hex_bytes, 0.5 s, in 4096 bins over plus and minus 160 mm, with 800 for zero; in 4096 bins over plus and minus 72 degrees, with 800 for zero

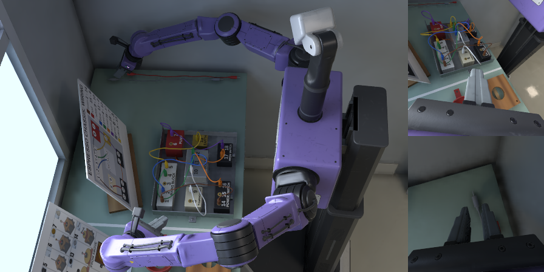R -385 1567 1375, -56 83 9, 16 0 99, 23. L -165 1387 648, 46 57 68, 83 0 -56, 0. Base. Camera 1624, -3 83 56, 100 3 0

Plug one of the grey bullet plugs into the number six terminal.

7AD7FB99D80296C7F5C00800800800800800800FEA800800800
